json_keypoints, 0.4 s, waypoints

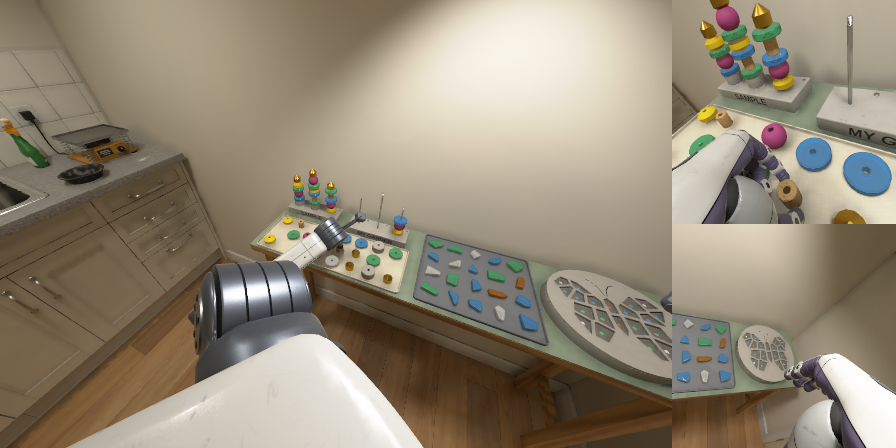R 477 31 424, 0 0 -100, 100 0 0, 96, tips 15 -12 123, 21 106 124, 4 106 125, -13 107 122, -28 104 102. L 360 579 26, 32 0 -95, -2 -100 0, 16, tips 15 -25 124, 15 -68 125, 6 -43 73, -10 -40 65, -21 -39 59. Base. Head 63 40. Camera 89 76 608, 35 68 -64, 89 -46 0
{"right": {"points": [477.1, 30.7, 543.6, 419.1, 30.8, 423.6, 535.1, 30.7, 423.6], "thumb": [14.9, -12.0, 123.1], "index": [21.1, 105.6, 124.2], "middle": [3.9, 106.3, 125.3], "ring": [-12.5, 106.7, 121.6], "little": [-28.1, 104.4, 102.2]}, "left": {"points": [320.8, 579.5, 139.2, 359.3, 560.9, 25.6, 360.0, 597.2, 25.7], "thumb": [15.1, -24.5, 123.9], "index": [15.4, -68.1, 124.9], "middle": [6.3, -43.5, 73.2], "ring": [-9.7, -40.0, 65.2], "little": [-21.5, -39.0, 59.0]}, "base": [0.0, 0.0, 0.000], "head": [1.094, 0.694]}

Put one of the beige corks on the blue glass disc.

{"right": {"points": [477.3, 30.8, 543.5, 419.2, 30.8, 423.5, 535.2, 30.7, 423.4]}, "left": {"points": [320.8, 579.5, 139.5, 359.4, 564.5, 26.0, 359.9, 593.7, 26.0], "thumb": [15.1, -30.1, 124.2], "index": [15.5, -62.9, 125.3], "middle": [6.1, -43.4, 73.3], "ring": [-9.7, -40.0, 66.1], "little": [-21.2, -39.3, 59.1]}, "base": [-0.1, -0.2, 0.000], "head": [1.092, 0.693]}
